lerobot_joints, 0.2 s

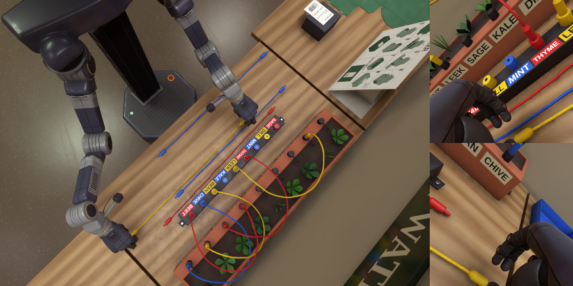R joints 43 51 -6 68 25 -83 -34, 575 -513 910, 5 -8 -100, 100 1 5, 21, tips 15 29 124, 23 65 125, 6 65 125, -10 40 66, -22 39 60. L joints 2 38 -23 95 -5 -95 20, 567 120 912, 5 9 -99, -100 -4 -5, 22, tips 15 -28 124, 24 -65 125, 6 -65 125, -10 -40 66, -21 -39 60. Torso joints 534. Base. Camera 690 -199 1932, -13 16 -98, 71 70 2
{"right_j1.pos": 42.7, "right_j2.pos": 51.5, "right_j3.pos": -6.4, "right_j4.pos": 67.6, "right_j5.pos": 24.9, "right_j6.pos": -82.9, "right_j7.pos": -34.0, "right_grip.pos": 22, "right_thumb_x.pos": 15.2, "right_thumb_y.pos": 28.7, "right_thumb_z.pos": 124.2, "right_index_x.pos": 23.4, "right_index_y.pos": 64.7, "right_index_z.pos": 125.0, "right_middle_x.pos": 6.3, "right_middle_y.pos": 64.6, "right_middle_z.pos": 124.9, "right_ring_x.pos": -9.9, "right_ring_y.pos": 40.0, "right_ring_z.pos": 66.3, "right_little_x.pos": -21.6, "right_little_y.pos": 39.3, "right_little_z.pos": 59.6, "left_j1.pos": 1.7, "left_j2.pos": 38.5, "left_j3.pos": -22.8, "left_j4.pos": 95.2, "left_j5.pos": -4.6, "left_j6.pos": -95.4, "left_j7.pos": 19.6, "left_grip.pos": 23, "left_thumb_x.pos": 15.0, "left_thumb_y.pos": -28.2, "left_thumb_z.pos": 124.5, "left_index_x.pos": 23.7, "left_index_y.pos": -64.8, "left_index_z.pos": 125.2, "left_middle_x.pos": 6.0, "left_middle_y.pos": -65.3, "left_middle_z.pos": 125.4, "left_ring_x.pos": -9.7, "left_ring_y.pos": -40.4, "left_ring_z.pos": 66.3, "left_little_x.pos": -21.3, "left_little_y.pos": -39.4, "left_little_z.pos": 59.7, "t1.pos": 533.5, "forward.pos": 0.0, "left.pos": 0.0, "turn_left.pos": 0.0}

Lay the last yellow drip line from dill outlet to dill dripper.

{"right_j1.pos": 42.5, "right_j2.pos": 49.3, "right_j3.pos": -6.4, "right_j4.pos": 66.3, "right_j5.pos": 25.1, "right_j6.pos": -79.9, "right_j7.pos": -35.7, "right_grip.pos": 22, "right_thumb_x.pos": 15.1, "right_thumb_y.pos": 28.8, "right_thumb_z.pos": 124.0, "right_index_x.pos": 23.4, "right_index_y.pos": 64.6, "right_index_z.pos": 125.0, "right_middle_x.pos": 6.3, "right_middle_y.pos": 65.3, "right_middle_z.pos": 124.7, "right_ring_x.pos": -10.2, "right_ring_y.pos": 40.3, "right_ring_z.pos": 65.7, "right_little_x.pos": -21.4, "right_little_y.pos": 39.4, "right_little_z.pos": 59.7, "left_j1.pos": 2.2, "left_j2.pos": 35.9, "left_j3.pos": -23.1, "left_j4.pos": 94.3, "left_j5.pos": -4.8, "left_j6.pos": -91.8, "left_j7.pos": 19.2, "left_grip.pos": 23, "left_thumb_x.pos": 15.1, "left_thumb_y.pos": -28.3, "left_thumb_z.pos": 124.5, "left_index_x.pos": 23.7, "left_index_y.pos": -65.5, "left_index_z.pos": 125.1, "left_middle_x.pos": 6.0, "left_middle_y.pos": -65.3, "left_middle_z.pos": 125.4, "left_ring_x.pos": -9.7, "left_ring_y.pos": -40.4, "left_ring_z.pos": 66.4, "left_little_x.pos": -20.9, "left_little_y.pos": -39.5, "left_little_z.pos": 58.9, "t1.pos": 533.5, "forward.pos": 0.0, "left.pos": 0.0, "turn_left.pos": 0.0}
